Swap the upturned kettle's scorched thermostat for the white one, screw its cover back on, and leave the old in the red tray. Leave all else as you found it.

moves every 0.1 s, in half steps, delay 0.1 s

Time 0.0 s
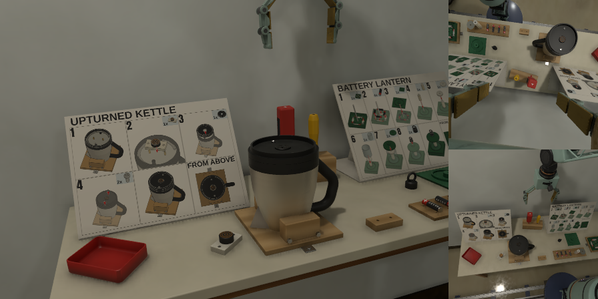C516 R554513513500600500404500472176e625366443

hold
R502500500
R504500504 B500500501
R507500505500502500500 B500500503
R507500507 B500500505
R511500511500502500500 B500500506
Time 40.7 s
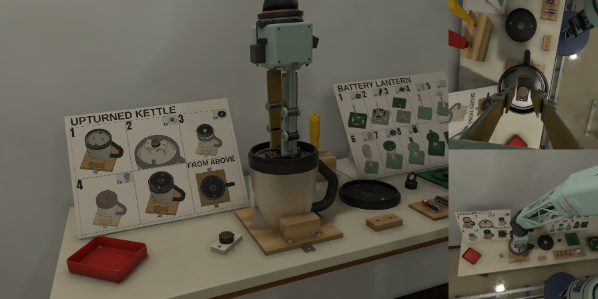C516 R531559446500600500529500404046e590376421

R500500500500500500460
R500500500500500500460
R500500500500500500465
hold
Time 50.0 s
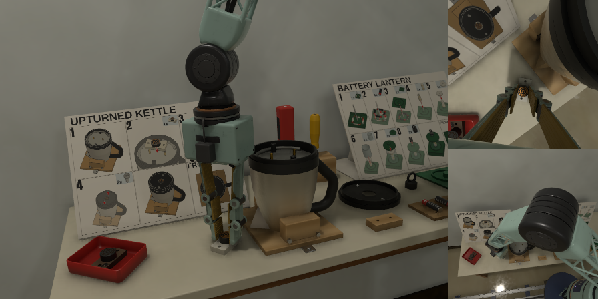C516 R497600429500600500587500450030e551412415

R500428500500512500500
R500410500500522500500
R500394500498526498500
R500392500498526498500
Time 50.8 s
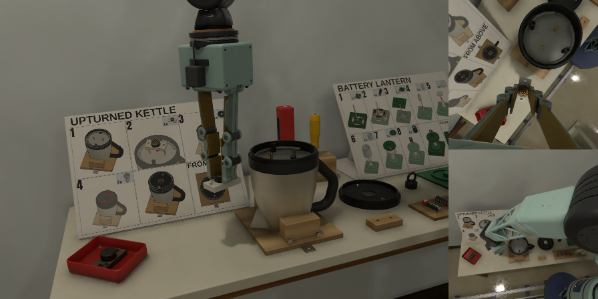C516 R498563429498600501568502427030e572387409

R551452527498524498500
R576478539500524498500
R589498548500524498500
R593502548500522498500
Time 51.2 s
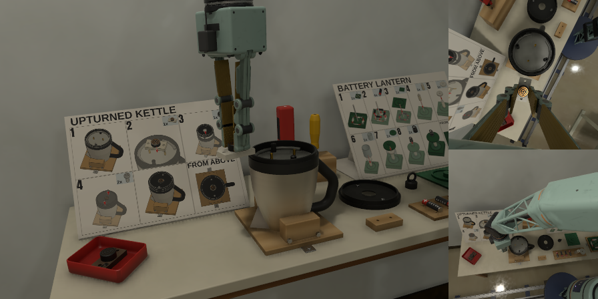C516 R508551434499600500553501415030e583378411

R589506546500520496500
R578504539502518496500
R555504529502512496500
R534502515502506496500
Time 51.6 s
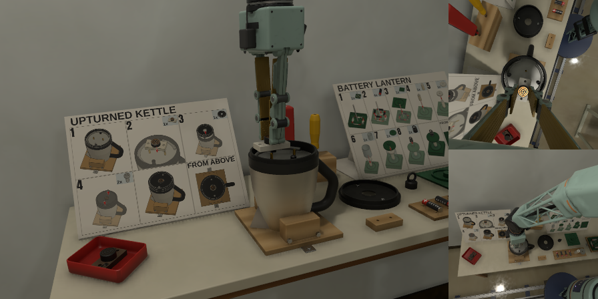C516 R527552444498600500539500408030e593373418

R515502507502504496500
hold
R498500500
hold
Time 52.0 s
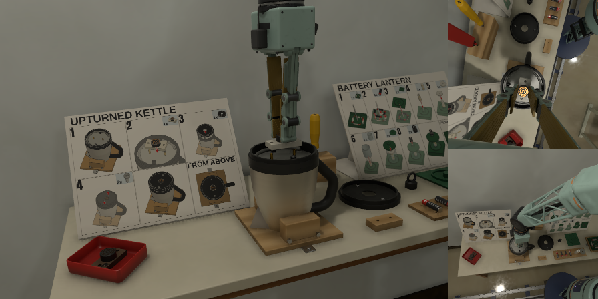C516 R531552446499600500536500407030e595372419

hold
hold
R500510500
R500518500
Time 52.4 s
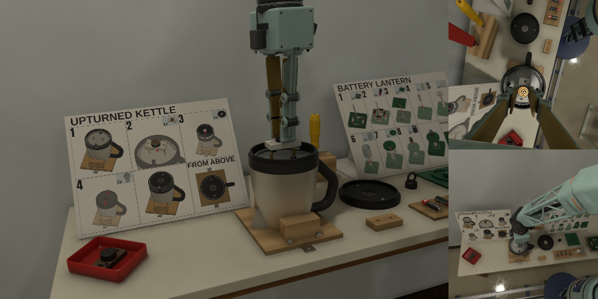C516 R531552446500600500536500407030e595372419

R500522502
R502520500
R500520500
R500516500
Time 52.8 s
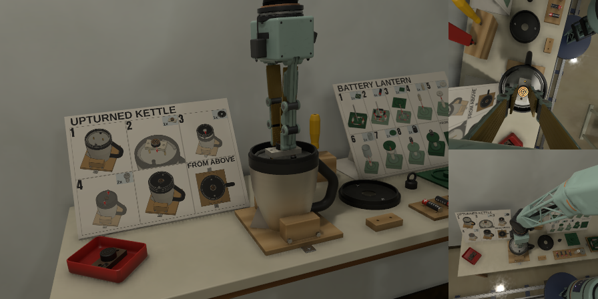C516 R531557446500600500536500407030e592374420

R500510500
R500508500
hold
hold
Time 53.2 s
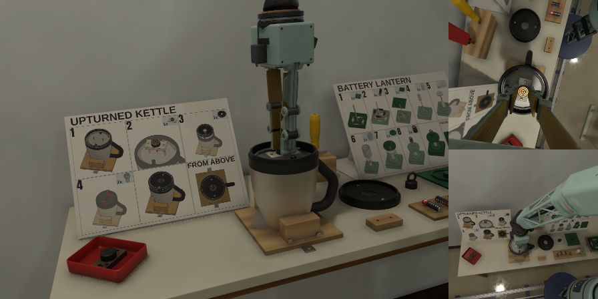C516 R531559446500600500536500407030e590376421

hold
hold
hold
R500504500500500500513
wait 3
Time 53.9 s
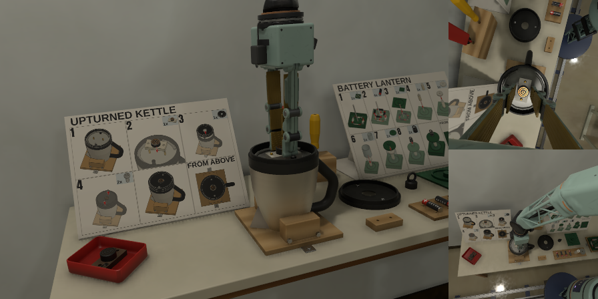C516 R531560446500600500536500407044e590376421

R500488500
R500470500
R506456503
R517456508
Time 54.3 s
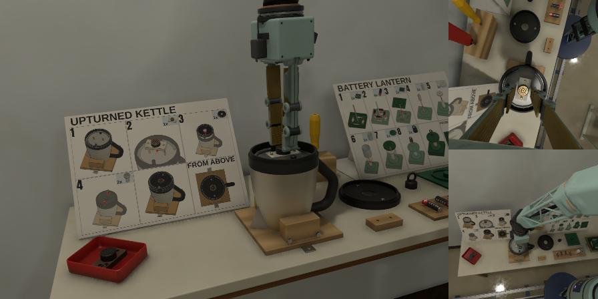C516 R531555446500600500536501407044e592374420

R542472520500500500540
R572486535500502500540
R593498548500504498540
R599500551500504498540
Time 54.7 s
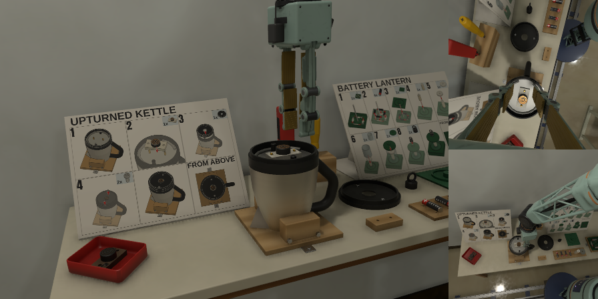C516 R543550452499600500535501406064e601369421

R601500551500504498540
R603500551500504498540
R601506551502504496540
R601518549502504496540
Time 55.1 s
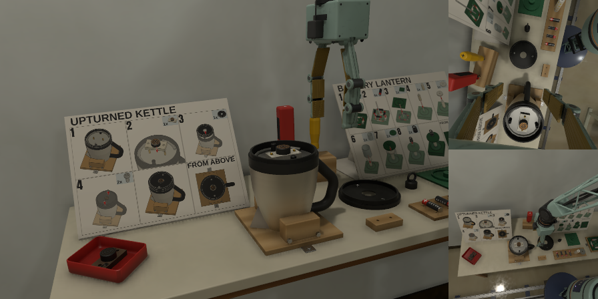C516 R565550463498600499532500405121e614364428

R595534547502504496540
R588552544
R570576536
R553594525504502496500
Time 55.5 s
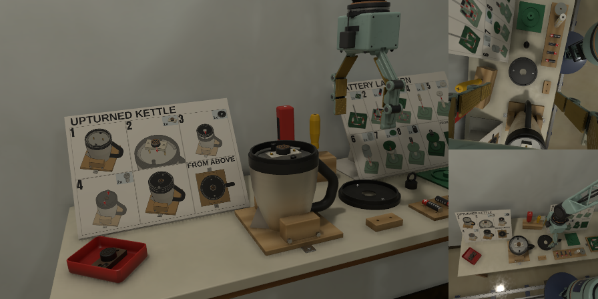C516 R584559473498600499530500405168e620366439

R532606517504502496500
R517612508
R506610503
R502602500
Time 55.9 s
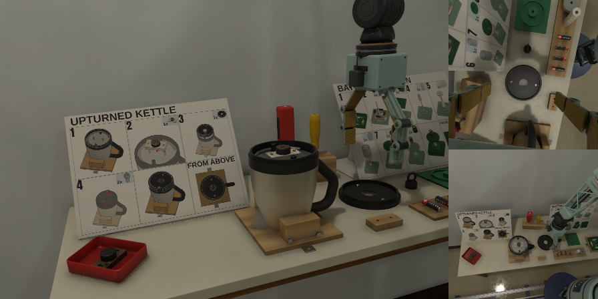C516 R590579477499600499529500404168e610380457

R500582498
R500558498
R500528498
R500510500
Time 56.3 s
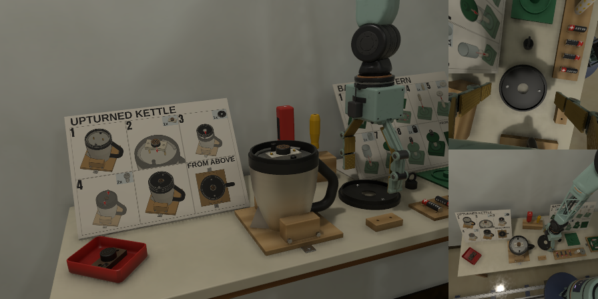C516 R591598477500600500529500404168e598395469

hold
hold
hold
hold
R500522502
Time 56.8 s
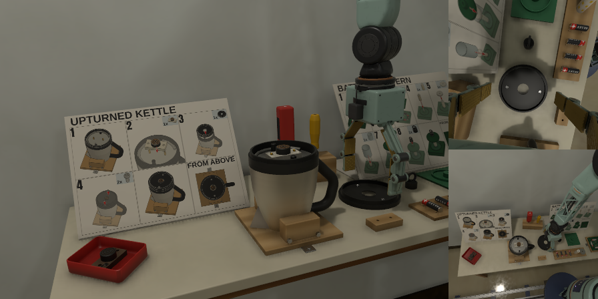C516 R591598477500600500529500404168e597396469

R500540502
R500544502
R500530500
R500516500
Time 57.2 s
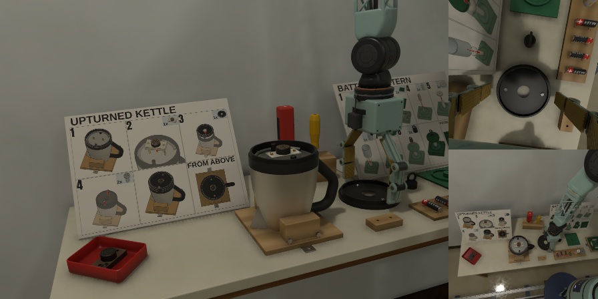C516 R591605477500600500529500404168e594403474

hold
hold
R500500500500500500460
hold
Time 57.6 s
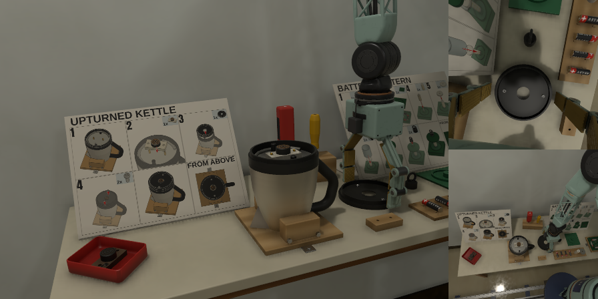C516 R591607477500600500529500404168e593404475

hold
hold
hold
hold
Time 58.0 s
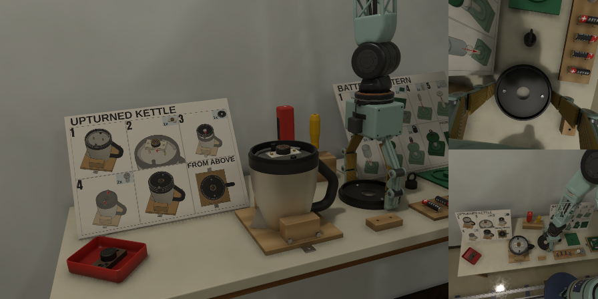C516 R591607477500600500529500404151e593404475

hold
hold
hold
hold
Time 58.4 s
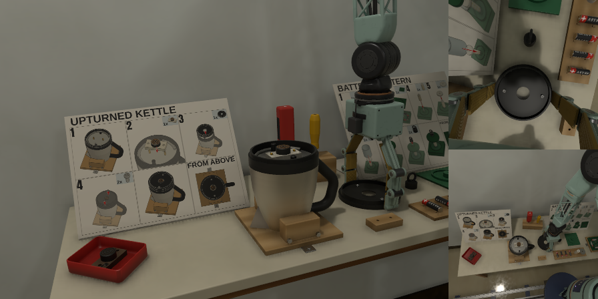C516 R591607477500600500529500404151e593404475

R500486500
R500468500
R500438500
R500416500
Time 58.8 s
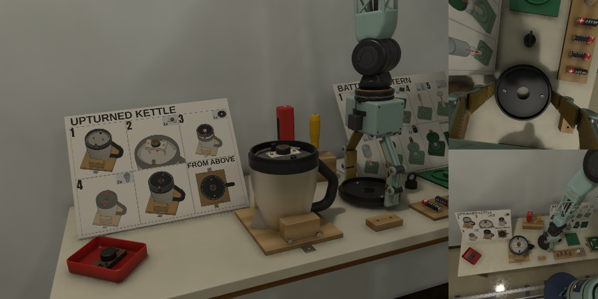C516 R591604477500600500529500404151e594401473

R500398498
R500394500
R498392498
R492392497
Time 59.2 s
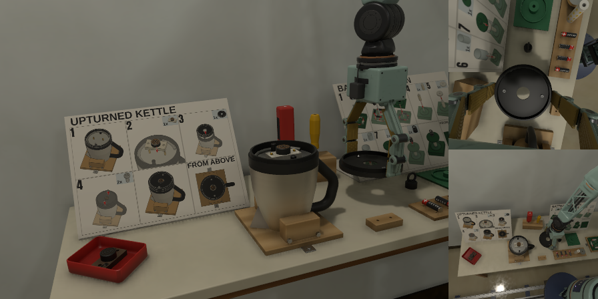C516 R591583477499600501529501404151e607383459

R475400488
R456410478
R431436466
R414460458
